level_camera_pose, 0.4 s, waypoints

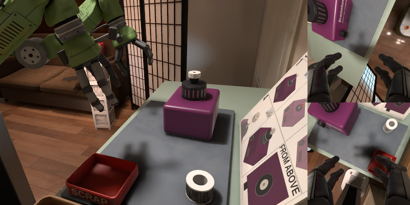R -121 187 473, 34 94 8, 10 5 -99, 88, tips 18 -55 148, 18 48 149, -18 48 149, -18 -48 149. L -68 198 774, 38 92 -2, -92 38 7, 89, tips 18 56 147, 18 -50 147, -18 -50 147, -18 50 147. Base. Camera 382, -2 42 91, 100 4 0
R470547368534594508510505401088t500500500i500500500m500500500r500500500 L483550443538592498408538507089t500500500i500500500m500500500r500500500 B500500500

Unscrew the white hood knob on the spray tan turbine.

R488541380556583509514502401100t500496498i500510498m500510498r500490498 L491546437553585498444537574059t500486500i500518500m500518500r500482500
